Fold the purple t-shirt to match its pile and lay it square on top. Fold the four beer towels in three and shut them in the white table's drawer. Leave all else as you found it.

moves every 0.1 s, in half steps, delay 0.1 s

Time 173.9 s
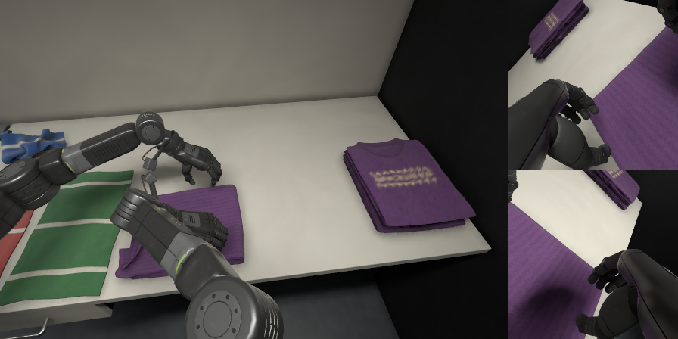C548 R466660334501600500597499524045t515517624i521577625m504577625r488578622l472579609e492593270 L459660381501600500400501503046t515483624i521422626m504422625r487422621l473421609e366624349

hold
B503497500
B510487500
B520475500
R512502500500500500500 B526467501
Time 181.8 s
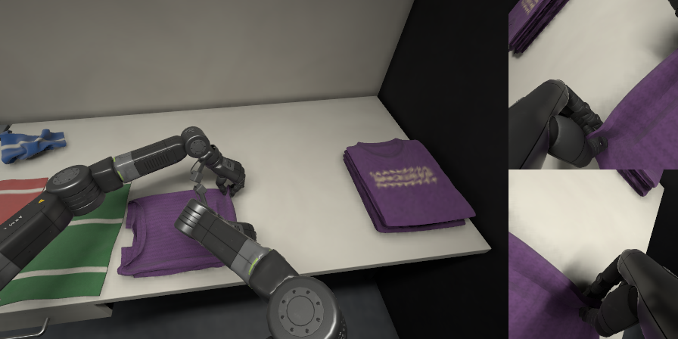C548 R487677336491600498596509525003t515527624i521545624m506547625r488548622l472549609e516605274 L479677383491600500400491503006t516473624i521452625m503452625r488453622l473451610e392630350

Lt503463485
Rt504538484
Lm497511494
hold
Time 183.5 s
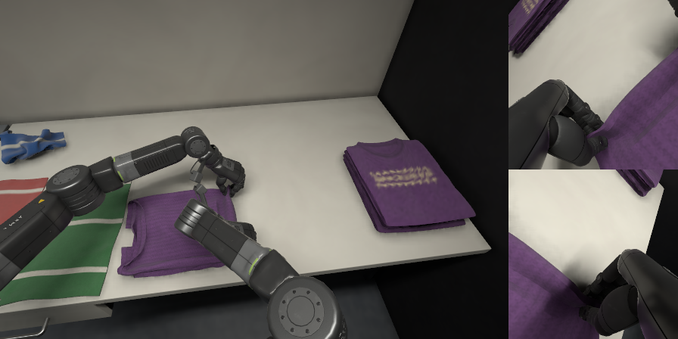C548 R487677336491600498596509525003t515528624i521546624m502546625r488548622l472549609e516605273 L479677383491600500400491503005t516472624i521452625m504452626r488453622l473451610e392631350

R501490498 L498490499
R499480497501500498500 L496480498
R497468496502500496500 L496468498
R496456495 L495456497499500497500
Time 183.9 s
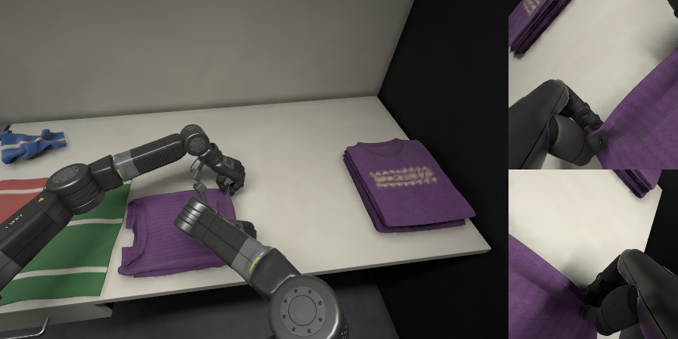C548 R487675337492600498597509525003t515528624i521546624m502546625r488547622l472549609e516604273 L479675383491600500400491503005t516472624i521452625m504452626r488453622l473451610e392630350

R493450496499500497500 L493450496500500496500
R493448496499500497500 L492448498
R494446499502500496500 L492448498
R494448499e489472499 L492448498499500497500
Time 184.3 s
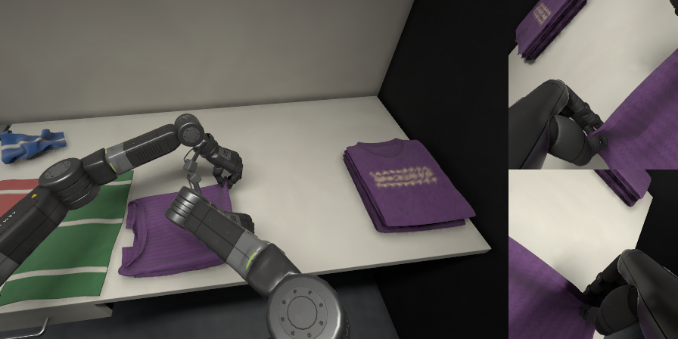C548 R486665336494600498597506525003t515529624i521546624m502546625r488547622l472549609e516599272 L478665383493600500400493503005t516472624i521452625m504452626r488453622l473451610e390626351

R492448498499500497500e488468498 L492448498e495476502
R491450495500500496500 L491448500499500497500e496474500
R490448497 L492446498500500496500e496474500
R490450497502500496500 L490450497500500496500
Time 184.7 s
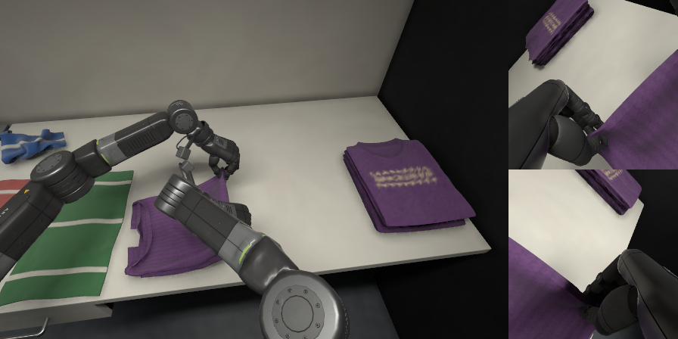C548 R484654336496600499597504525003t515529624i521546624m502546625r488547622l472549609e513593271 L477654383495600500400495503005t516472624i521452625m504452626r488453622l473451610e388621352

R489448499500500496500 L489450499
R489448499500500496500 L487450499499500497500
R489450499 L487448499500500496500
R489450496502500496500 L488448498500500496500
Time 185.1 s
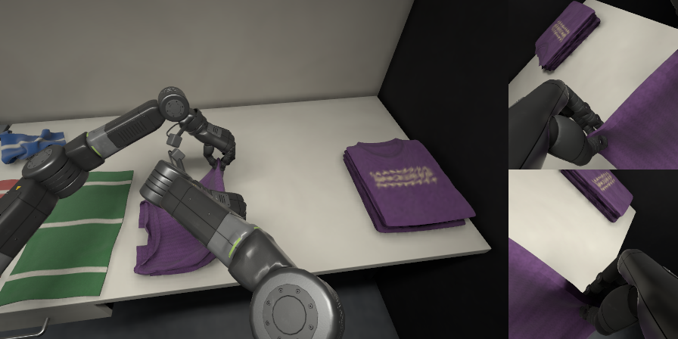C548 R482644336499600500597501525003t515529624i521547624m502546625r488547622l472549609e511588271 L474644383498600500400498503005t516472624i521452625m504452626r488453622l473451610e386617352

R486450497500500496500e475462495 L488448498500500496500
R486448497500500496500e467452493 L486450497500500496500
R485448499501500494500e470458493 L485450499500500496500
R483450498503500495500e474470497 L485448499498500495500
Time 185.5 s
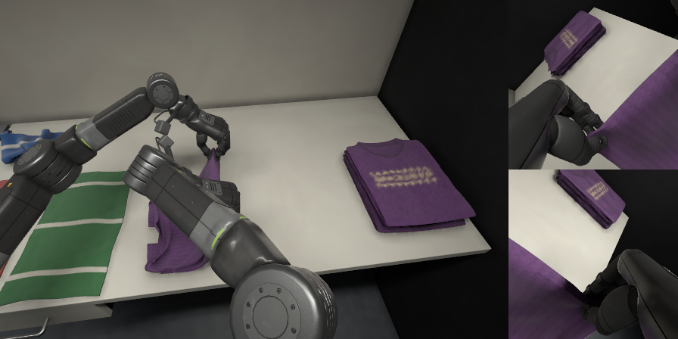C548 R480634336502600500597498525003t515529624i521547624m502546625r488547622l472549609e506580270 L472634383501600500400501503005t516471624i521451625m504452626r488453622l473451610e384613352

R483450498503500495500e471466495 L485448499498500495500
R485450499500500496500e465462492 L483450498500500496500
R483450498500500496500e465466492 L483450498501500494500
R486456497500500496500e473476494 L485456499
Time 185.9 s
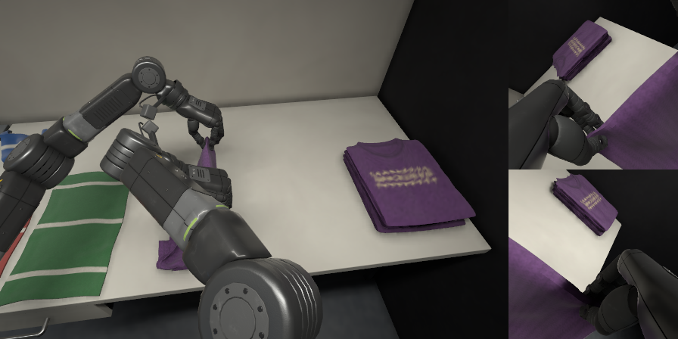C548 R476624336506600501597494524003t515529624i522547624m502546625r488547622l472549609e500572268 L469623383505600500400505503005t516471624i521451625m504452626r488453622l473451610e381608352

R488462498502500496500e474476493 L488462498500500496500
R490472497502500496500e476478494 L492472498
R493480496e481482494 L493480496499500497500
Re489490496 L497486496
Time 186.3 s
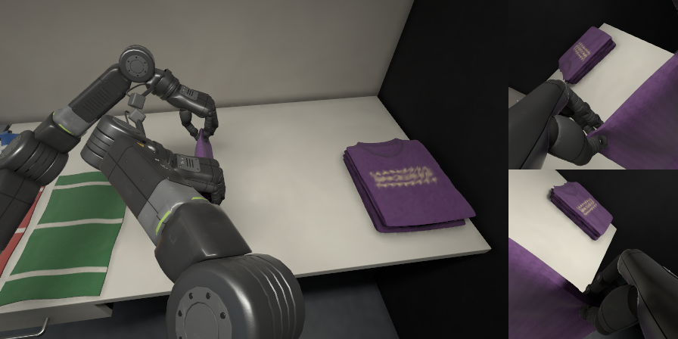C548 R474617336509600502597491525003t515529624i522547625m502546625r488547622l472549609e494567266 L466617384508600500400508503005t516471624i521451625m504452626r488453622l473451610e380606352

L499494497
hold
hold
R500496496
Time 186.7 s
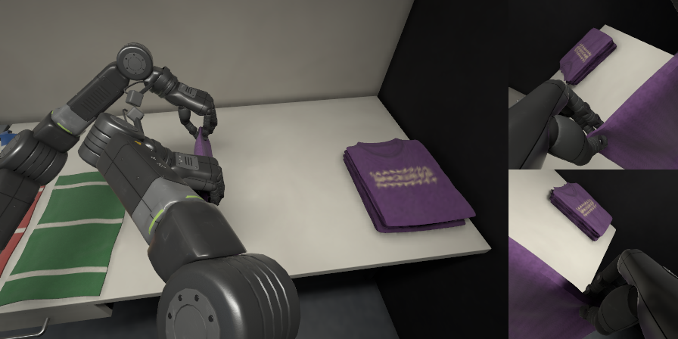C548 R474616336509600502597491525003t515529624i522547625m502546625r488547622l472549609e493565265 L466616384509600499400509503005t516471624i521451625m504452626r488453622l473451610e380605352

hold
hold
R500498496
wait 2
R502496496
R501490494e508504507 L500490496e506496497
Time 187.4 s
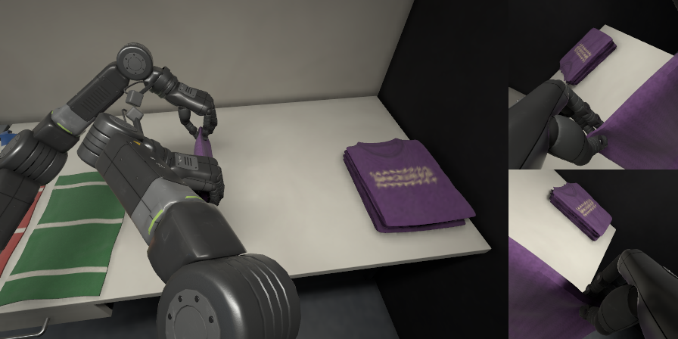C548 R474616336509600502597491525003t515529624i522547625m502546625r488547622l472549609e493565265 L466616384509600499400509503005t516471624i521451625m504452626r488453622l473451610e379605352

R499476493501500498500e515506510 L498476495e513492493
R499462493503500499500e514500512 L499458493503500499500e518484487
R498452495e510494510 L498450495e523474483
R500444496e506490510 L498440495e528460479
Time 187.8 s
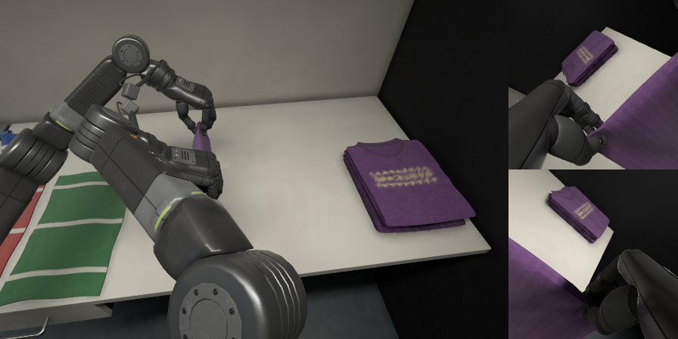C548 R474610335509600503596490524003t515529624i522547625m502546625r488547622l472549609e495565266 L466610383509600500400509503005t516471624i521451625m504452626r488453622l473451610e381604350

R500450496e502486508 L500448496e526458478
R502456496e502482505 L501458498e521460479
R501460498e500480504 L500460500e515458481
R499458497e498480504 L501458498e515456481
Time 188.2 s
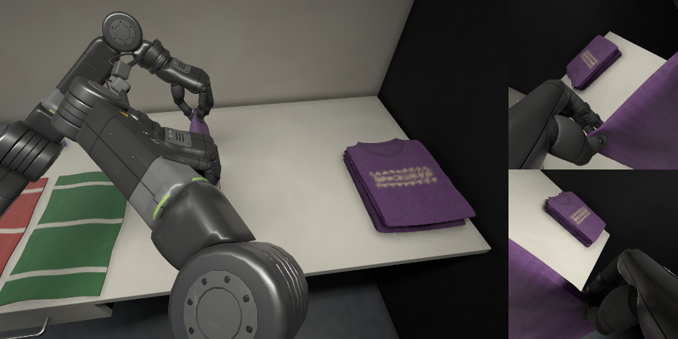C548 R474600335509600503597490524003t515529624i522547625m502546625r488547622l472549609e496562267 L466600383509600500400509503005t516471624i521451625m504452626r488453622l473451610e386595346

R499460497e498480504 L499458497e515456481
R501458498e496476503 L500458496e515454481
R501458498e496472503 L501458498e515452481
R501458498e496470500 L501458498e518450480
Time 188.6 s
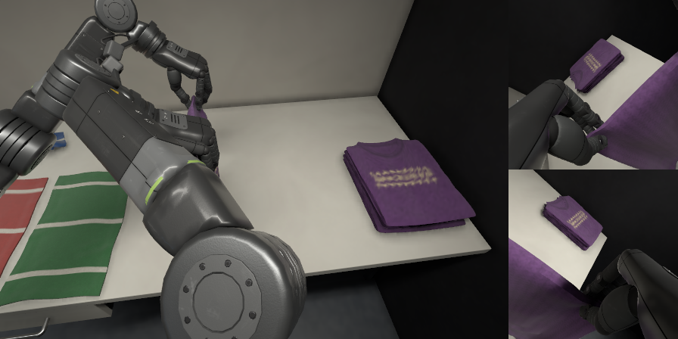C548 R473592336509600503596490524003t515529624i522547625m502546625r488547622l472549609e495557268 L466591383509600500400509503005t516471624i521451625m504452626r488453622l473451610e388586343

R502458496e494466499 L501458498e517450482
R502460496e494466499 L501460498e517452482
R501460498e496468500 L501460498e516452484
R501462498e496466500 L499462497e516452484
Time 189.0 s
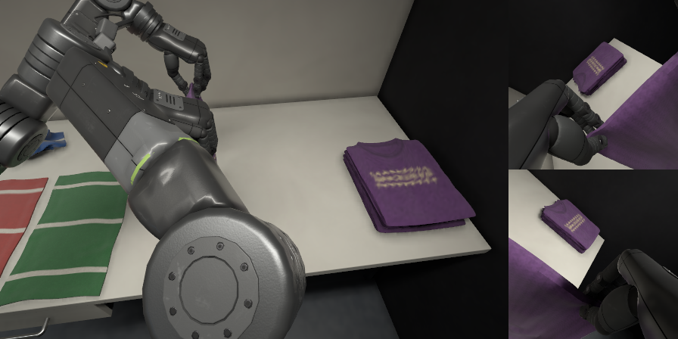C548 R474583336509600503596490524003t515529624i522547625m502546625r488547622l472549609e494550267 L466583383509600500400509503005t516471624i521451625m504452626r488453622l473451610e391576339

R501470498e497468501 L499470497e512460486
R501480498499500502500e499478502 L499482497500500500500e512474491
L501492498e512488495
Re499502502 Le508498498
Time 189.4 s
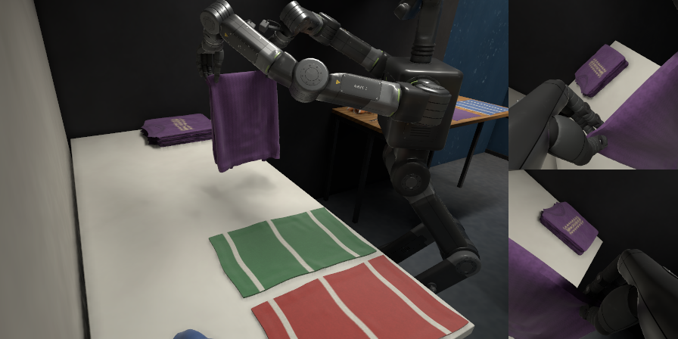C526 R509556558495600507444491582003t515529624i522547625m502546625r488547622l472549609e567521601 L467555534497600508531509406005t516471624i521451625m504452626r488453622l473451610e537546482

L503498500500500500500
R504492502501500502500
hold
hold
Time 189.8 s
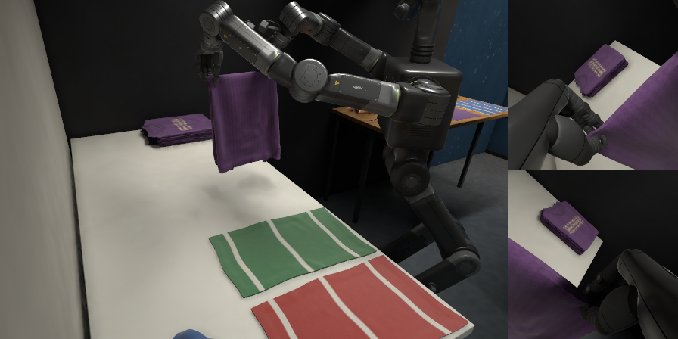C526 R509556558495600508444491582003t515529624i522547625m502546625r488547622l472549609e567521601 L467556534497600508531509405005t516471624i521451625m504452626r488453622l473451610e537546483

hold
hold
R503498500
hold
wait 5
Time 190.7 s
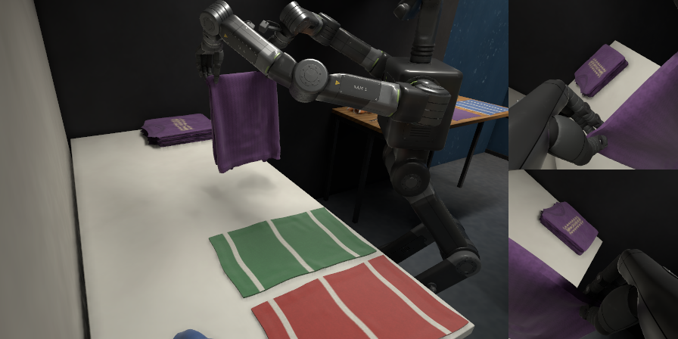C526 R509556558495600508444491582003t515529624i522547625m502546625r488547622l472549609e567521600 L467556534497600508532509406005t516471624i521451625m504452626r488453622l473451610e537546483

hold
B502498501
B506494503
B512489505
B518483508
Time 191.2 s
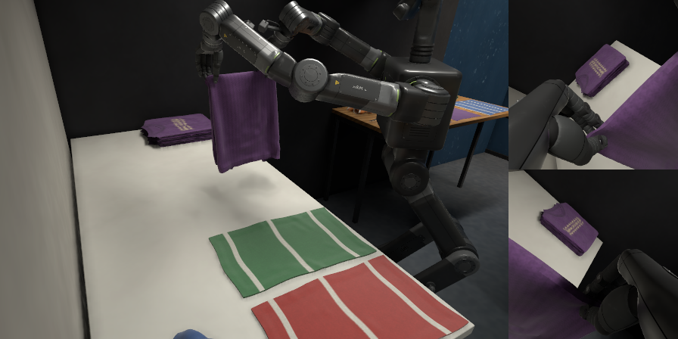C526 R508555558494600508443490582003t515529624i522547625m502546625r488547622l472549609e566521601 L466556534497600509532509406005t516471624i521451625m504452626r488453622l473451610e536546484

B524478510
B530473512
B535469515
B538465517
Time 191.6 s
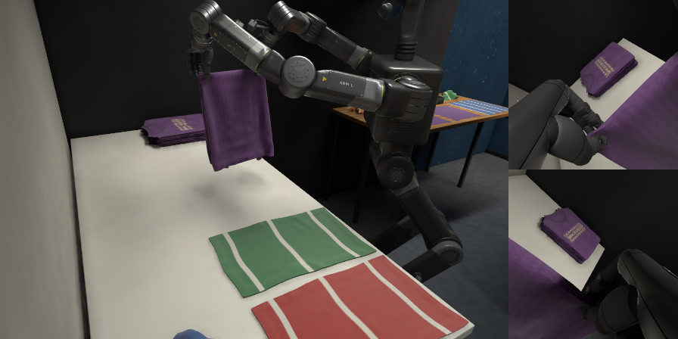C526 R497556567494600508440490580003t515529624i522547625m502546625r488547622l472549609e555522611 L456556542497600508535509407005t516471624i521451625m504452626r488453622l473451610e529546493

B542462518
B546459520
L504496502 B549457521
B550455521
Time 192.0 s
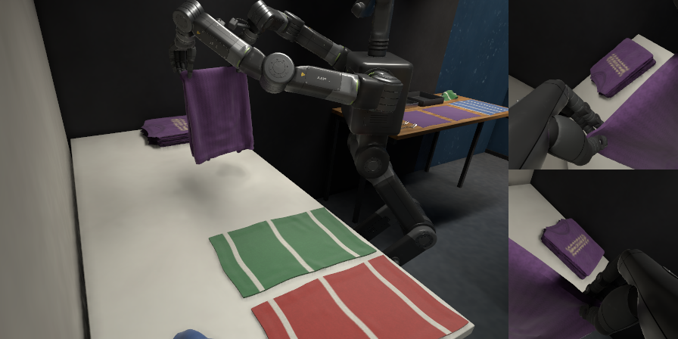C526 R480556580494600507436490576003t516529624i522547625m502546625r488547622l472549609e535521626 L440556552496600508541509409005t516471624i521451625m504452626r488453622l473451610e516546506

B551454522
Lt504463484 B552453523
B551455522
B551455521
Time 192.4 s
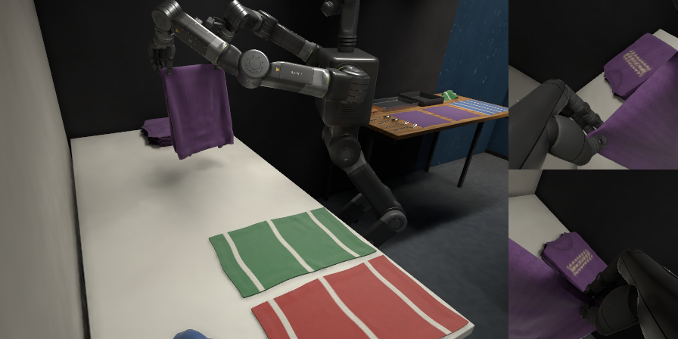C526 R457556594493600507431491572003t516529624i522547625m502546625r488547622l472549609e510521643 L420556563496600508547509412005t515471624i521451625m504452626r488453622l473451610e499546522

B548457521
B546459520
B543462518
B539465517
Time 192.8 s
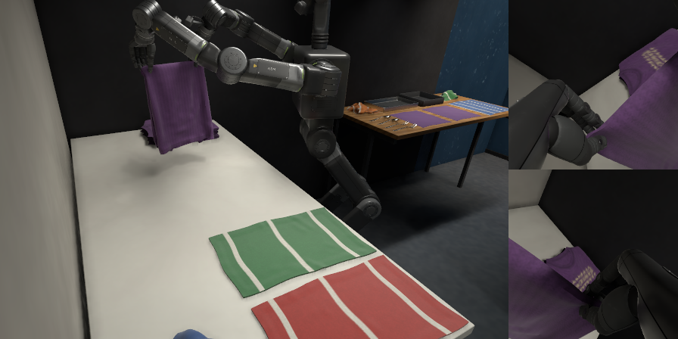C526 R436556605493600506427491567003t516529624i522547625m502546625r488547622l472549609e486521657 L401556572495600507552509415005t515471624i521451625m504452626r488453622l473451610e482546536

B534469515
B529473513
B523479510
B518484507
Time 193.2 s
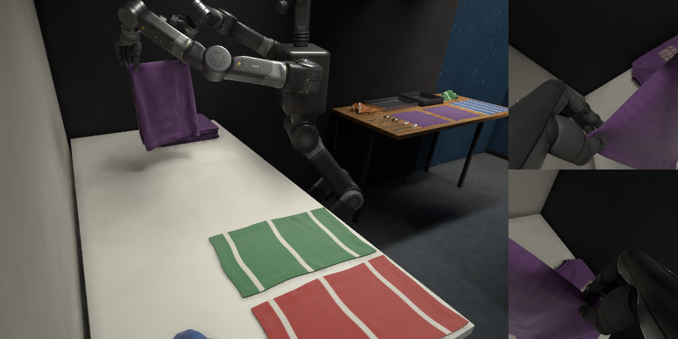C526 R421556612493600506424491564002t516529624i522547625m502546625r488547622l472549609e467521667 L387556578495600507556509418005t515471624i521451625m504452626r488453622l473451610e469547545

B513489505
B506494503
hold
hold
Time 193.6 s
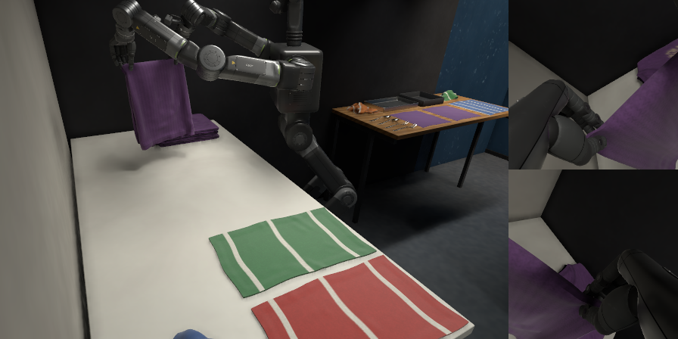C526 R416556614493600506423491563002t516529624i522547625m502546625r488547622l472549609e460521671 L383556579495600507557509418005t515471624i521451625m504452626r488453622l473451610e464547549

hold
hold
hold
hold
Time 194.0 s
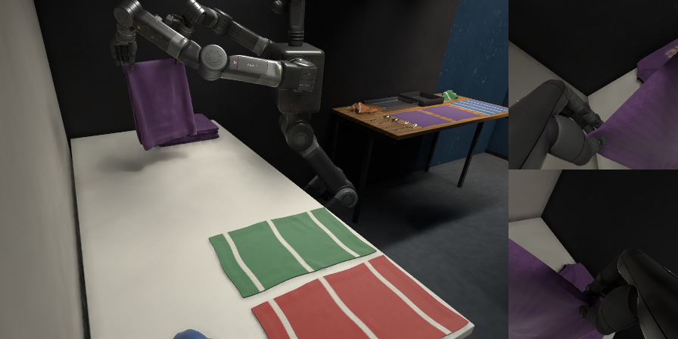C526 R417556613493600506423490563002t516529624i522547625m502546625r488547622l472549609e460521670 L383556579495600507557509418005t515471624i521451625m504452626r488453622l473451610e464546549

hold
hold
hold
hold
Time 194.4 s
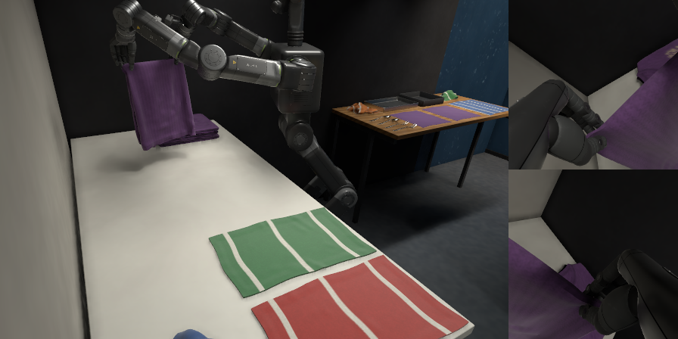C526 R417556613493600506423490563002t516529624i522547625m502546625r488547622l472549609e460521670 L383556579495600507557509418005t515471624i521451625m504452626r488453622l473451610e464546549

hold
hold
hold
hold
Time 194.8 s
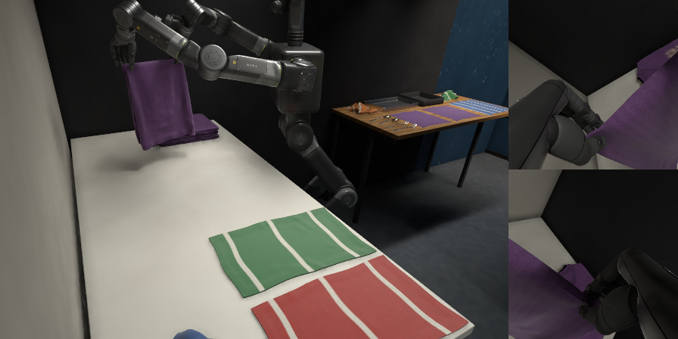C526 R417556613493600506423490563002t516529624i522547625m502546625r488547622l472549609e460521670 L383556579495600507557509418005t515471624i521451625m504452626r488453622l473451610e464546549

hold
hold
hold
hold
